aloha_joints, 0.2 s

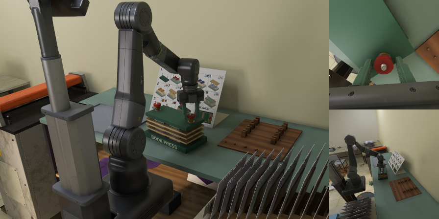R joints -5 23 101 0 56 137, 458 -30 154, -1 0 -100, 75 -66 0, 45. Torso joints 477. Base. Camera -685 -765 760, 73 56 -39, 59 -81 -7
[-0.091, 0.409, 1.759, -0.003, 0.981, 2.388, 0.41, 0.477, 0.000, 0.000, 0.000]

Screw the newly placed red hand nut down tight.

[-0.092, 0.407, 1.761, -0.007, 0.979, 1.953, 0.41, 0.477, 0.000, 0.000, 0.000]
